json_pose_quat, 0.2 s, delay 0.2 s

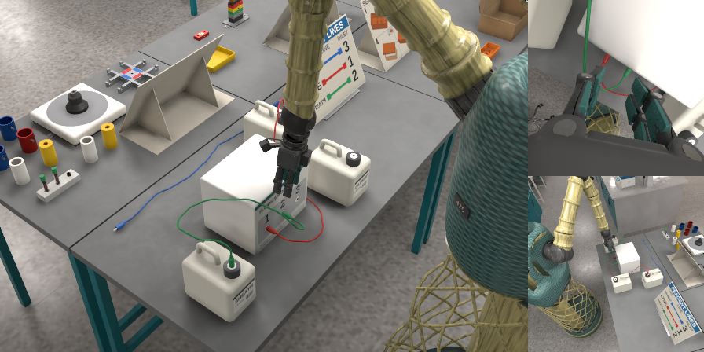R 476 -375 243, 9 -7 -99, -60 -80 0, 45. Base. Camera 849 807 1396, -19 -72 -67, -97 26 0
{"arm": {"position": [0.476, -0.375, 0.243], "rotation": [0.018, 0.948, -0.313, 0.056], "gripper": 0.045}, "base": [0.000, 0.000, 0.000]}

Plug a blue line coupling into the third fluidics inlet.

{"arm": {"position": [0.564, -0.403, 0.297], "rotation": [0.009, 0.985, -0.166, 0.055]}}
